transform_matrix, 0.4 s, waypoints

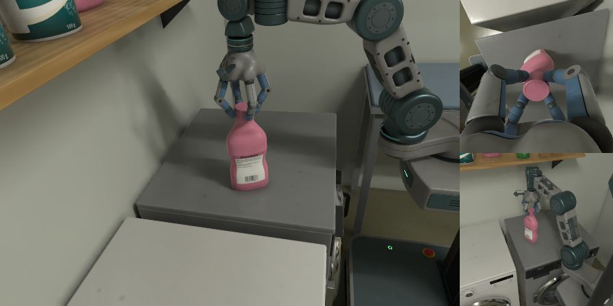R 607 162 1105, 2 1 -100, 55 -83 0, 43, tips 0 -32 156, 31 0 157, 0 30 156, -30 0 156. Camera 412 885 1508, 26 -77 -58, -96 -26 -10
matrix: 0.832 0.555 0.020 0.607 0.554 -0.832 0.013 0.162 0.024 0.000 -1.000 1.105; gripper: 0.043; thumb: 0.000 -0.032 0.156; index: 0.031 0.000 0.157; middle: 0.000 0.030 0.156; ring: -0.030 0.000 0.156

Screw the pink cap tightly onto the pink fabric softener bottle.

matrix: 0.954 0.299 0.025 0.610 0.299 -0.954 0.011 0.162 0.027 -0.003 -1.000 1.103; gripper: 0.028; thumb: 0.000 -0.015 0.149; index: 0.004 0.000 0.144; middle: 0.000 0.004 0.144; ring: -0.004 0.000 0.144
